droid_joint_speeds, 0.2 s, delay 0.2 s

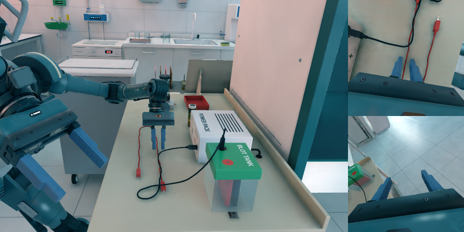R joints 119 70 -90 128 -117 90 -109, 474 -320 1107, 77 -23 -60, -29 -96 0, 79. L joints 58 44 -49 97 -97 89 -32, 502 174 880, 10 -41 -91, -97 -25 1, 20. Torso joints 310. Base. Camera 648 -622 1344, -11 91 -39, 99 13 4

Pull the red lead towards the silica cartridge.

[0.00, 0.00, 0.00, 0.00, 0.00, 0.00, 0.00, 0.28, -0.02, -0.03, -0.02, -0.02, -0.03, -0.03, -0.01, 0.82, 0.000, 0.000, 0.000, 0.00]
